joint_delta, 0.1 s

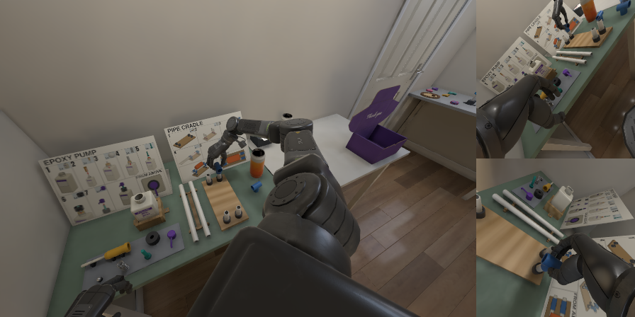R joints 43 72 -59 60 126 -64 -87, 416 -526 120, 2 1 -100, 56 83 2, 22, tips 14 29 124, 23 66 125, 6 66 125, -10 42 56, -22 42 51. L joints 8 22 -31 126 38 -73 -15, 326 25 139, 9 -15 -98, -49 85 -17, 35, tips 15 -22 124, 24 -72 126, 6 -72 125, -10 -40 66, -21 -39 59. Torso joints 387. Base. Head -59 42. Camera 30 -72 706, 38 -64 -67, -86 -51 0

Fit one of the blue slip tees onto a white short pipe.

R489485498482502504485485t505537483i498481493m499481492r500500500l501499501 L502499499499500499501500t500501500i500500500m500500500r500500499l500500499 B500500500
